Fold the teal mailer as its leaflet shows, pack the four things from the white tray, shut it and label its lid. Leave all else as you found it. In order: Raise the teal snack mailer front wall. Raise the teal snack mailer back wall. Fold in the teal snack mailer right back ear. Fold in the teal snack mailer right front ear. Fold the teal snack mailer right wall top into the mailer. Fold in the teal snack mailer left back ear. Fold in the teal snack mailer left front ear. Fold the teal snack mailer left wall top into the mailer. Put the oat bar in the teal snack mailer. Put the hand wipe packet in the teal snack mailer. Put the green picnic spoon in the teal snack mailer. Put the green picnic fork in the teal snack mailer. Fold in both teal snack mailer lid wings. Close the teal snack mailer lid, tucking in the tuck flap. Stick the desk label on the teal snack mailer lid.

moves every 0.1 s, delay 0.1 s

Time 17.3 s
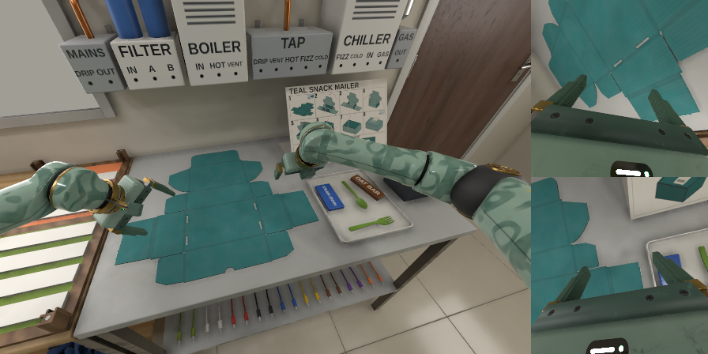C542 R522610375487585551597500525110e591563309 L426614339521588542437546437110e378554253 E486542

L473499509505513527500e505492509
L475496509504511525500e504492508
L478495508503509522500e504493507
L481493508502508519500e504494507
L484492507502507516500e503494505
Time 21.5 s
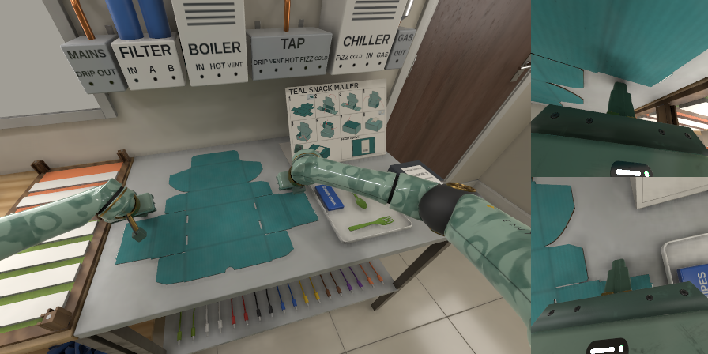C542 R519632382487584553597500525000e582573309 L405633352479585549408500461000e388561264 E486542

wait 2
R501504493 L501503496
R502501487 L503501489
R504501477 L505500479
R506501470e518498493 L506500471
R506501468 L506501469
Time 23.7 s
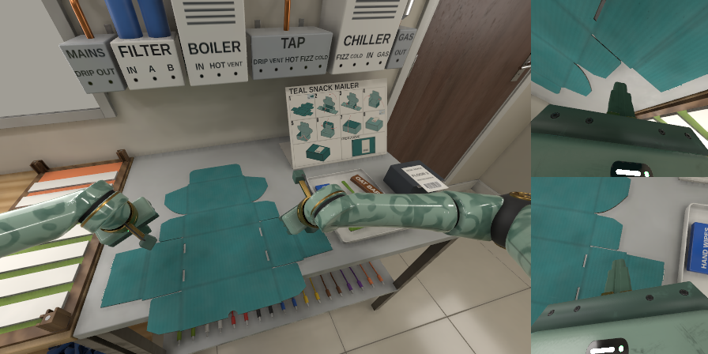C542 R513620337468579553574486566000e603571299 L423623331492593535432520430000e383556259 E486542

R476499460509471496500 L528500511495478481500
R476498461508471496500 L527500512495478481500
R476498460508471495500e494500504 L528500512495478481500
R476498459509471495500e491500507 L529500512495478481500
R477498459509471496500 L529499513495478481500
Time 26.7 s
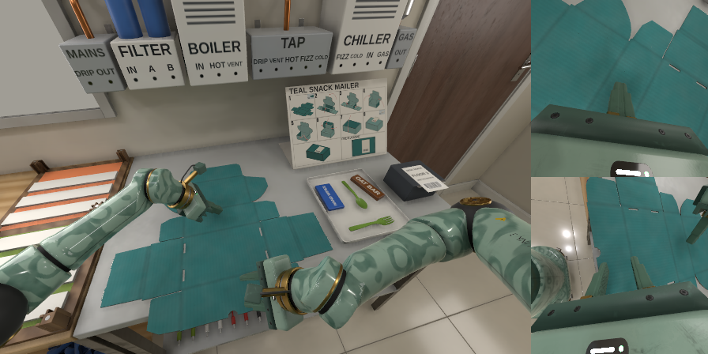C542 R489622291436572526479450584069e593577302 L466629351550580533555500417000e407581268 E486542

R503511493503500501500 L500508499
R502514494506500501500 L500508499
R501517497509500502500e501514489 L500508500
R499517501513499503500
R498514507516499504500 L500504500
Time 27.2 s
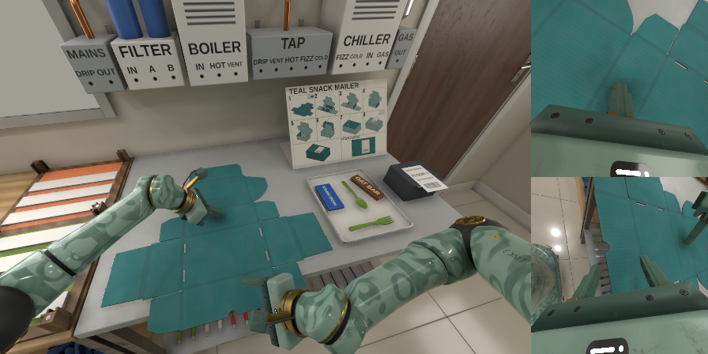C542 R490630290433565535480438576070e593584297 L466632351550580533555500417000e408583268 E486542

R497506513518500505500
R497497516517500504500
R496489515511500503500
R497486513505500501500
R498490508
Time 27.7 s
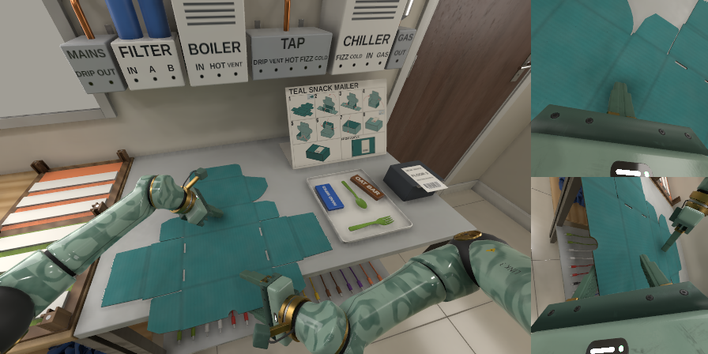C542 R488628297430552549484422560070e594587294 L466632351550580533555500417000e408583268 E486542

hold
R499498502
hold
hold
R500500501500500500460 L501505499
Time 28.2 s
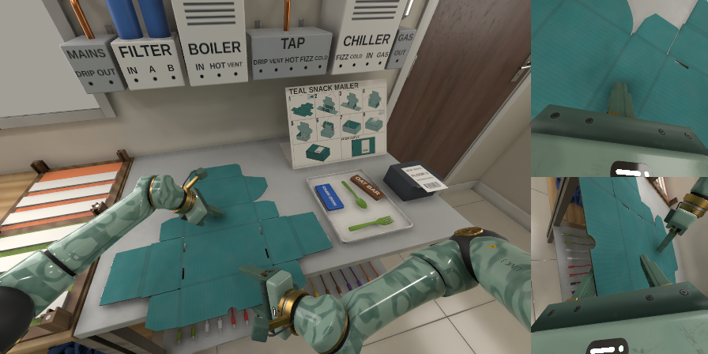C542 R488627298430551549484421560070e594587295 L466632351550580534556500417000e408583268 E486542

R500500501500500500460 L501506499
R500500501500500500460
R499500503499500500466 L501507498
R499498504492500498500
R499495505484500496500e497480518
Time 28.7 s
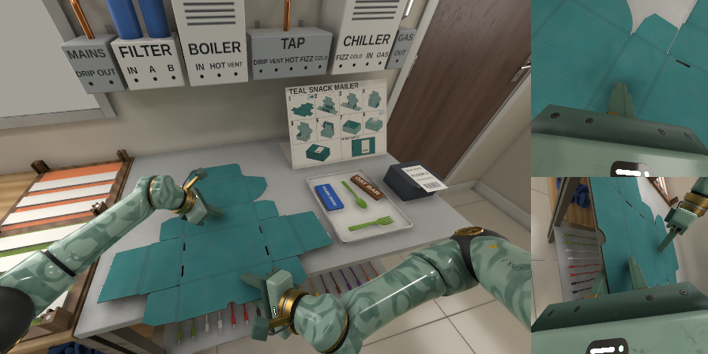C542 R488627298430554547484424563030e594585296 L465632352550580534556501417000e408583268 E486542

R498494507479500495500e495473523
R498495509478500495500e495471522
R498496508477500494500e494469521
R499496503477500494500e493469519
R498497505477500495500e493469517
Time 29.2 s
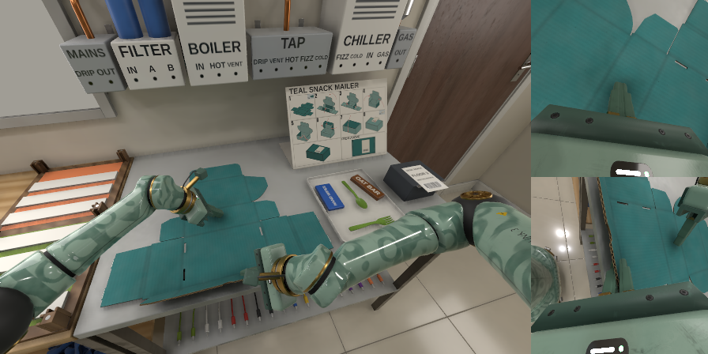C542 R487624302437574523478454586003e591571307 L466632351550580534555500417000e408583267 E486542

R498497506477500495500
R498497507478501495500
R497498507481501496500
R498498506488501498500
hold
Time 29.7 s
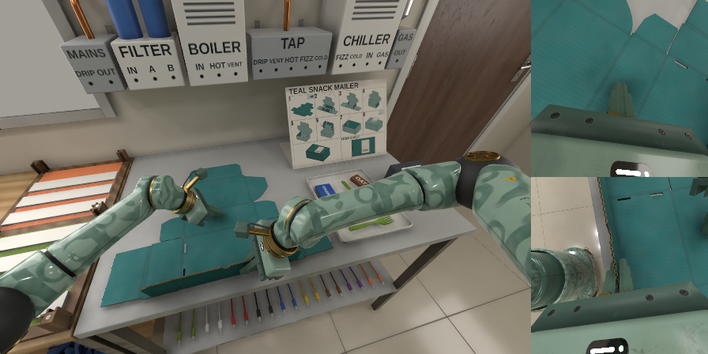C542 R486623304444583494474489596003e587558313 L466632351550580534555500417000e408583267 E486542

hold
hold
R495496503502501501540
R491491506503501501540
R490487513503501500540
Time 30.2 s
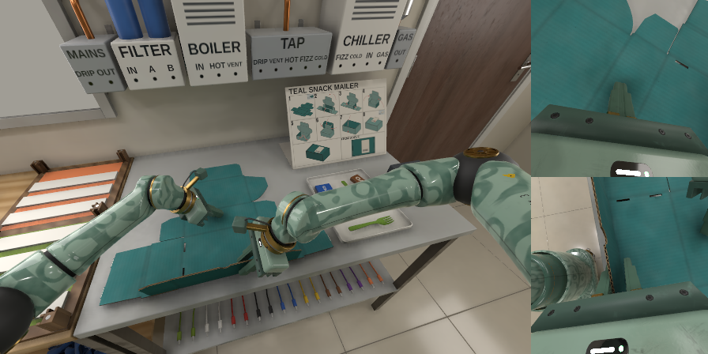C542 R485621305444583496475487596043e585557313 L466632351550580534555500417000e408583267 E486542

R491485521502501498527
R492486528501500496500
R492489532501501496500
R492496530501501496500
R493503529502501496500
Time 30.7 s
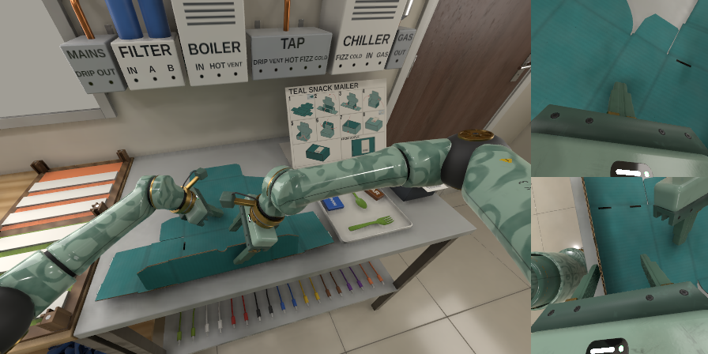C542 R480615318449586498475487596072e579550317 L466632352550580534555501417000e408583268 E486542

R494509525502501496500
R496511520503501496500
R498511514503501496500
R498510510502501496500
R499510508
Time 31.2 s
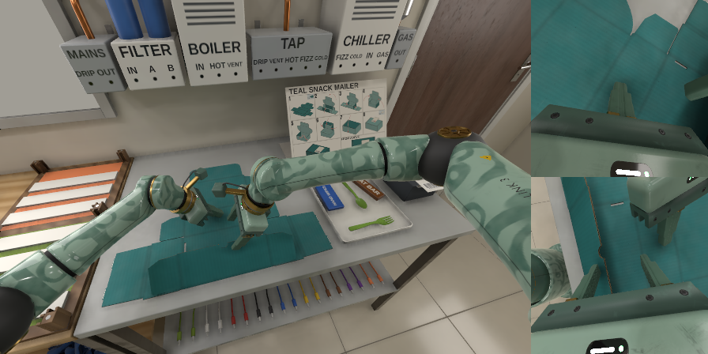C542 R478619326455589500475487596072e572551318 L466632352550580534556501417000e408583268 E486542

R499510507
R500510507
hold
hold
hold
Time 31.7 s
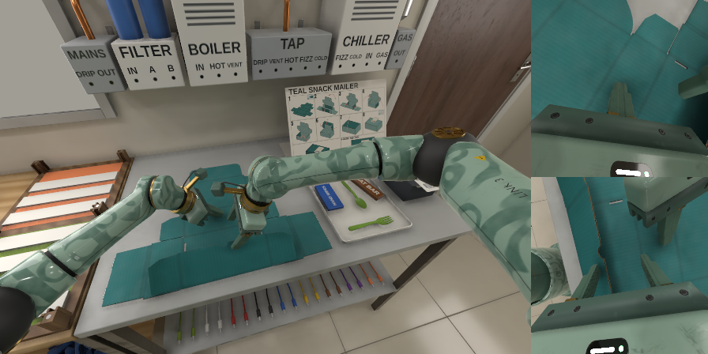C542 R478620326456590499475489596072e571551318 L466632352550580534556501417000e408583268 E486542

hold
hold
hold
hold
hold
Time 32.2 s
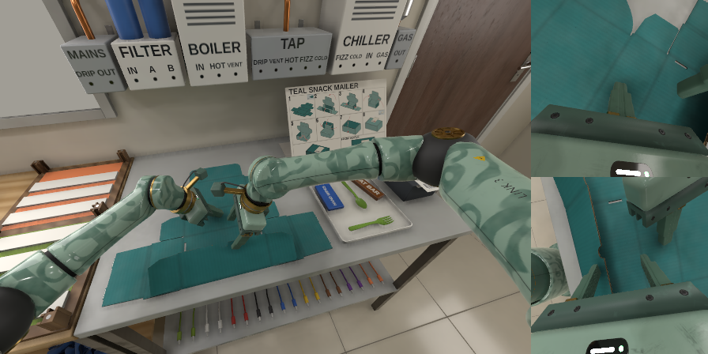C542 R478620327456590499475489596071e571551318 L466632352550580534556501417000e408583268 E486542

hold
hold
hold
R500506504
hold
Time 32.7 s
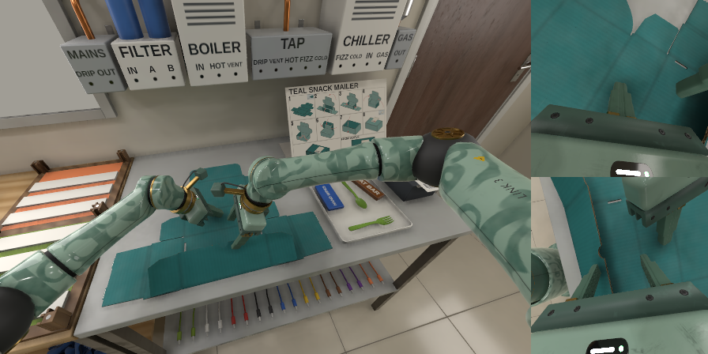C542 R478620327456590499475488596071e571552318 L466632352550580534556501417000e408583268 E486542

hold
hold
R500507503
R500509503
R500511503
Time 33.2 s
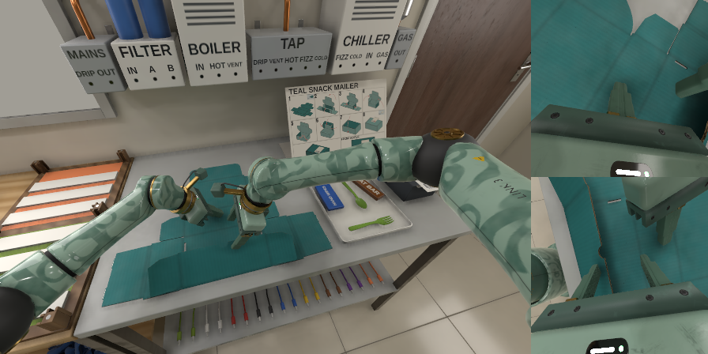C542 R478620327455590500475488596071e571552318 L466632352550580534556501417000e408583268 E486542

R500513503e497503500
R501515503
R501516503
R501518502
R501519502
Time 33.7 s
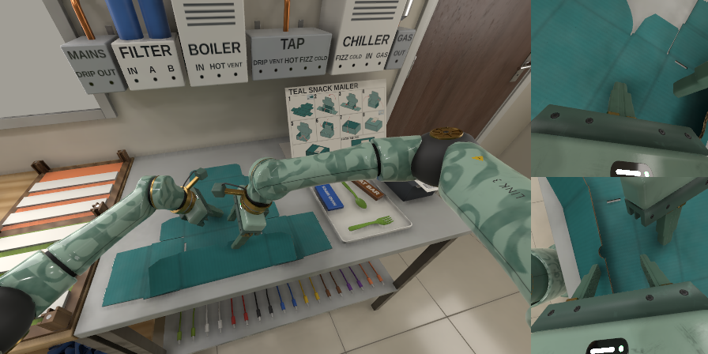C542 R478621327455589499475488596070e571552318 L466632352550580534556501417000e408583268 E486542

R501519502
hold
hold
hold
hold
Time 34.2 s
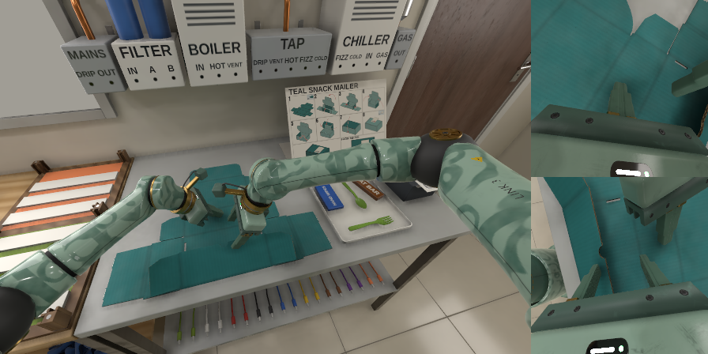C542 R478622328455589499475489596070e571552318 L466632352550580534556501417000e408583268 E486542

hold
hold
hold
hold
hold
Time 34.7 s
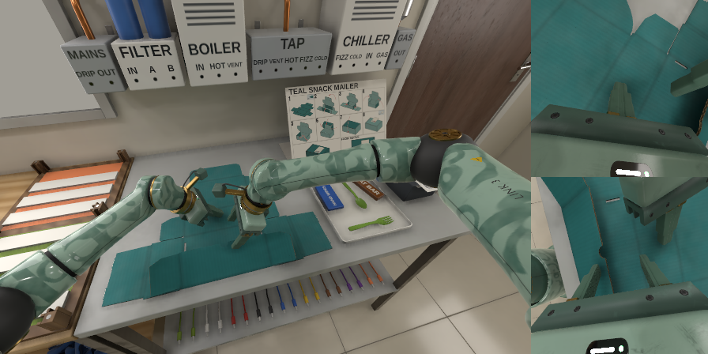C542 R478622328455589499475488596069e571552318 L466632352550580534556501417000e408583268 E486542

hold
hold
hold
hold
hold
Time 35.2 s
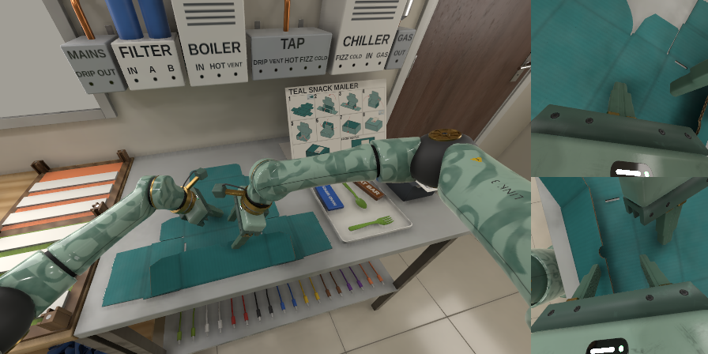C542 R478622328455589499475488596069e571552318 L466632352550580534556501417000e408583268 E486542

hold
hold
hold
hold
hold
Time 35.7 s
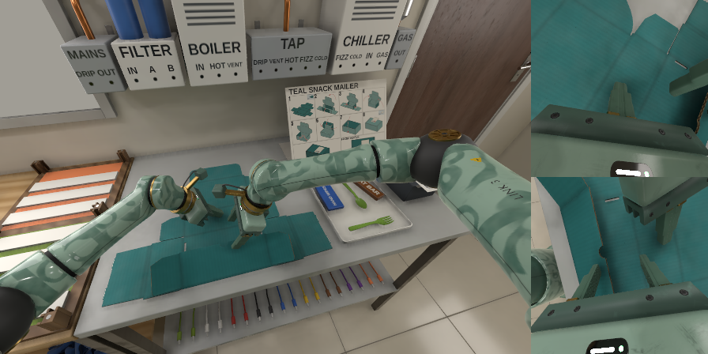C542 R478622328455589500475488596069e571552318 L466632352550580534556501417000e408583268 E486542

hold
hold
hold
hold
hold
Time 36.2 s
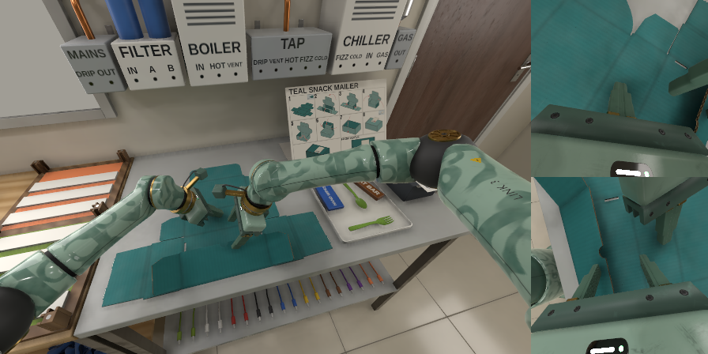C542 R478623328455589500476488596069e571552318 L466632352550580534556501417000e408583268 E486542

hold
hold
hold
hold
hold
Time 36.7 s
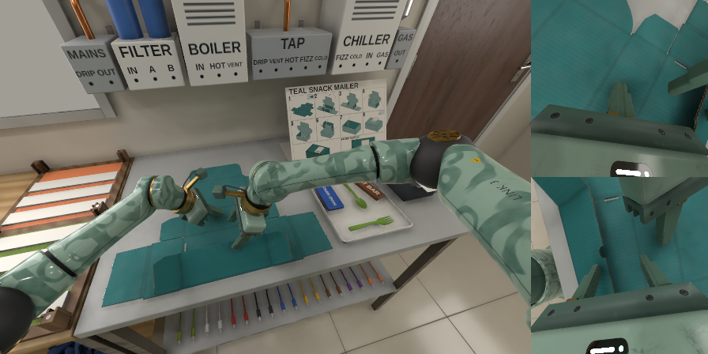C542 R478623328455589500476487596069e571552318 L466632352550580534556501417000e408583268 E486542

hold
hold
hold
hold
hold
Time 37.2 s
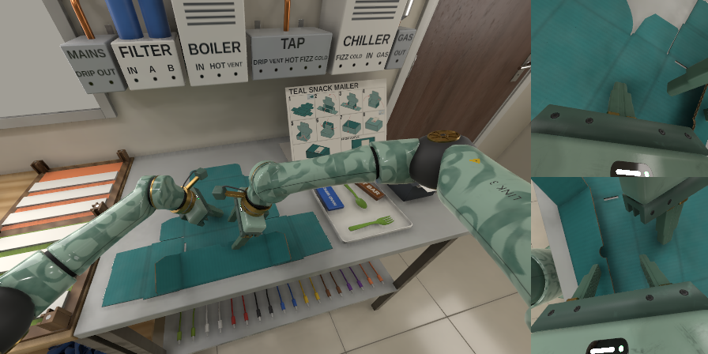C542 R478623328455589501476487596069e571553318 L466632352550580534556501417000e408583268 E486542

hold
hold
hold
hold
hold
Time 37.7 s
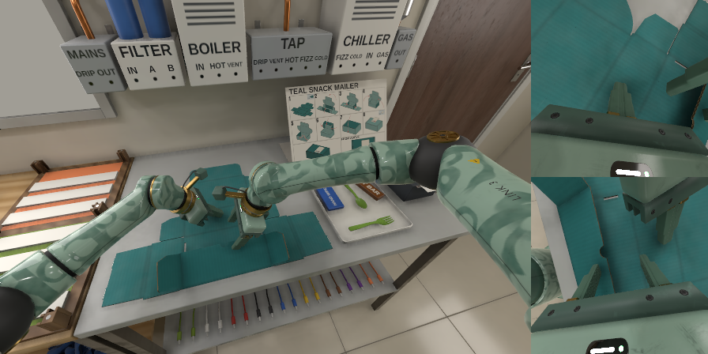C542 R478624328455589501476487596069e571553318 L466632352550580534556501417000e408583268 E486542

hold
R502507498
R503499494
R504490490
R505486485
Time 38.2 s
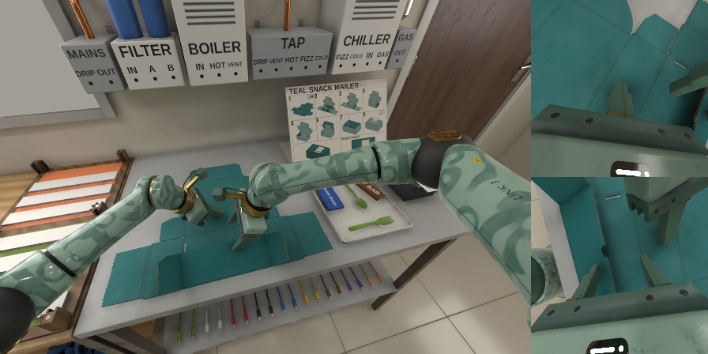C542 R478622325455589501475487596070e572551318 L466632351550580534556501417000e408583267 E486542

R507489482500499499500
R508497478498499499500
R509504477497500499500
R509507476497500499500
R509507476497500499500
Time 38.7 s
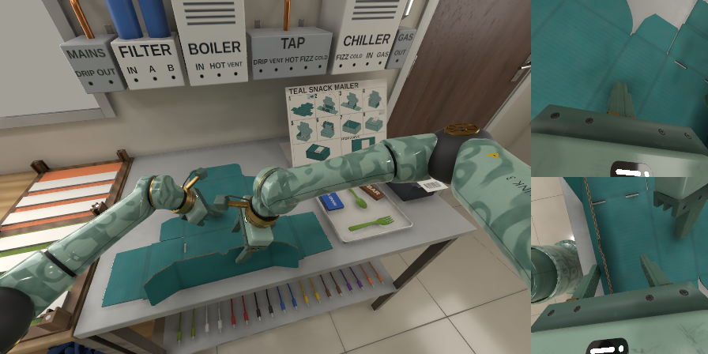C542 R483620314457590498475490596070e576550317 L466632351550580534556501417000e408583267 E486542

R509507476
R509506478498500499500
R505504486
hold
R500500499499499500500
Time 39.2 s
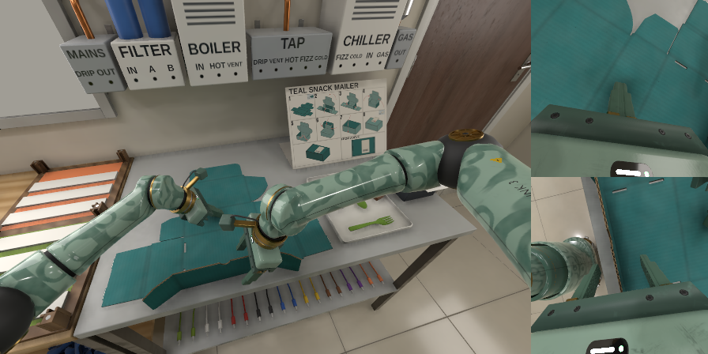C542 R486622306458590496475492596070e578551316 L466632351550580534556501417000e408583267 E486542

R500500500
hold
hold
hold
R501500500500500500460
R501500499500500500460
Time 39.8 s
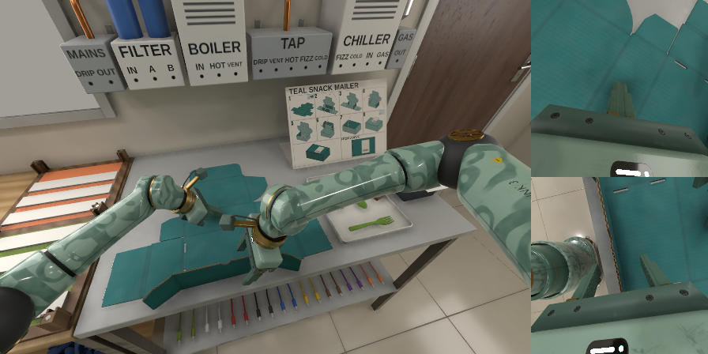C542 R486622306458590495474493596062e579551316 L466632351550580534555500417000e408583267 E486542

R501500499500500500460
R501501500500500500468
hold
hold
hold
hold
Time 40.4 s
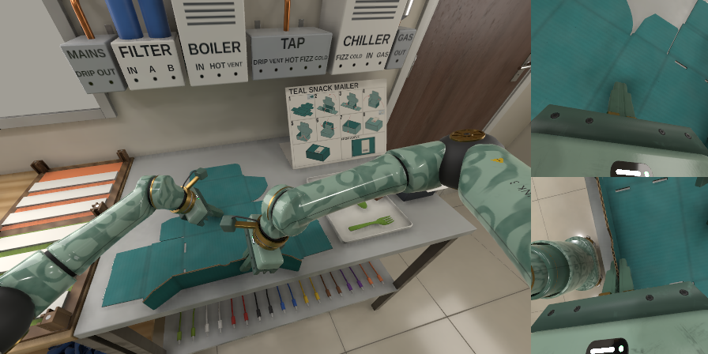C542 R487622305458590495474493596003e579551316 L466632352550580534556501417000e408583267 E486542

L500488499
L499470498
L491457494500502499500
R500500500 L480457485501505498500e474486491
R500497498499500500500 L469463477501508497500
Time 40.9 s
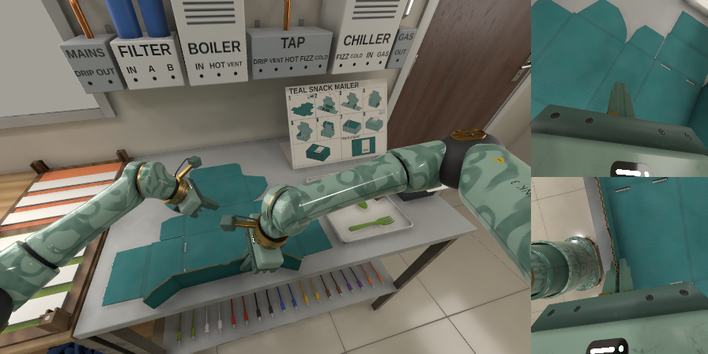C542 R487622305458590495474493596003e579551316 L462618348552579533553500415000e400577266 E486542

R501493497 L462468472501510496500
R503487496498500500500 L458471470501511496500
R504483495496499499500 L458471469501511495500
R504479494496498499500 L457470468499510493500
R504477493495498500500 L459472470495508491500
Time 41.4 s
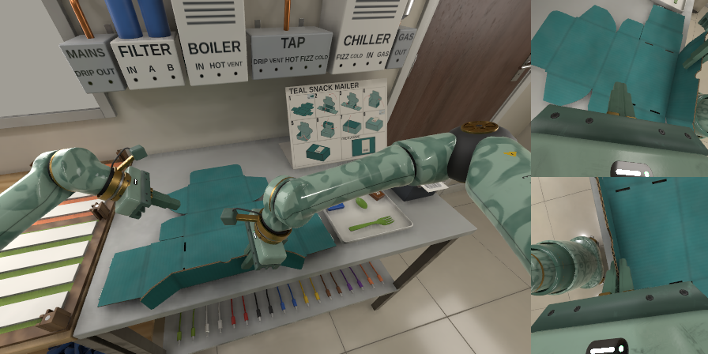C542 R488615303459591490473498596003e581546316 L440601333563574524538498407000e382570252 E486542

R505473493494497500500 L467475475489502488500
R506471494494497500500 L476480480482497486500
R506470494494496500500 L484484486479494486500
R505469495493496500500 L488486489478492486500
R504468496493496500500 L491488492478491486500
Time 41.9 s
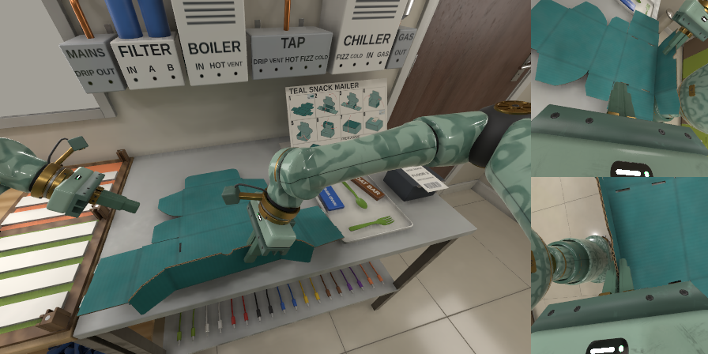C542 R492600300460589478467508594003e585538315 L428591323579561508538463415000e378565247 E486542

R504468496493495500500 L492490493478490487500
R504469497493495500500e503486498 L493491494478490487500
R503470498493495501500e501487498 L494491495479490488500
R502472499493496501500 L495491496479491488500
R501475500493496501500 L495491496479491488500
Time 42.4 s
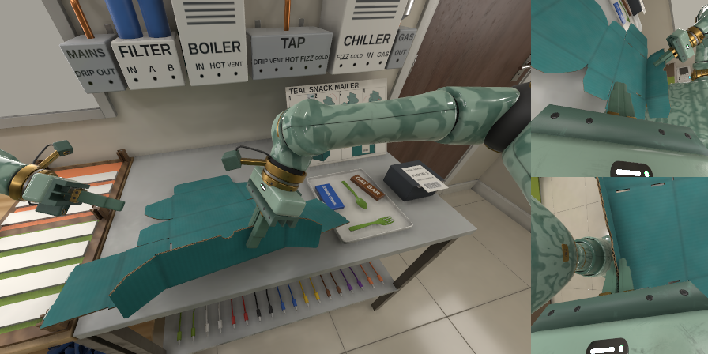C542 R494585299463585464459520589003e586532314 L425586321590543503538425445000e378566247 E486542

R500478500494497500500 L496492497479490488500
R500481501495497500500 L495492497479490488500
R500485501497498500500 L495492498479490488500
R500490500498498501500 L496492498479490488500
R500494500 L496492498479490488500
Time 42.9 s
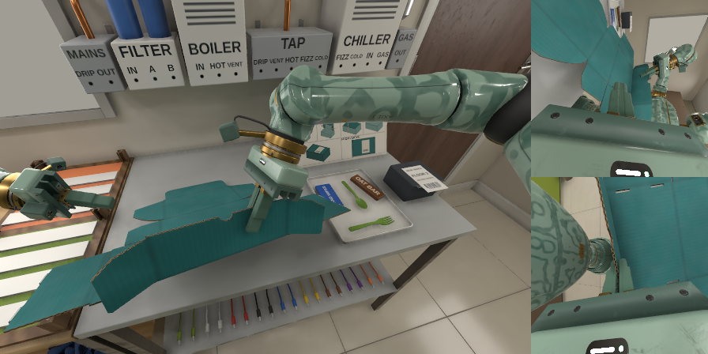C542 R494576300465582455454527585003e585529314 L422582320597524508524404486000e378569244 E486542

L495492498480490488500
L495492498479490488500e498511487
L495492499479490488500e498510486
L495493499479490488500
L495493499480490489500
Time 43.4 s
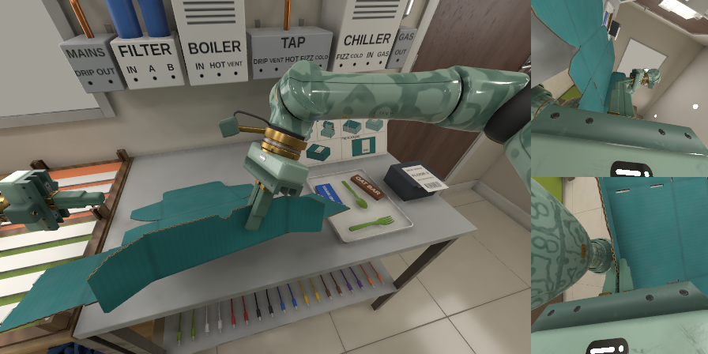C542 R494575300465582455454527585003e585529314 L419578319598507520501404526000e376573236 E486542

L497495499488494493500
R500500499499500500500 L499498499496498497500
hold
L500500500
L500500500500500500500
